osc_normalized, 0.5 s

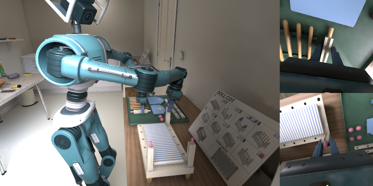R 487 14 954, -22 -4 -98, -15 99 -1, 21. L 332 269 810, 0 1 -100, 16 -99 -1, 33. Base. Camera 360 -794 1352, -4 94 -35, 100 4 0

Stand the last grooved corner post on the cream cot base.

[0.000, 0.002, -0.009, 0.000, 0.000, 0.000, 1.00, 0.000, -0.001, 0.001, 0.000, 0.000, 0.000, 1.00, 0.000, 0.000, 0.000]
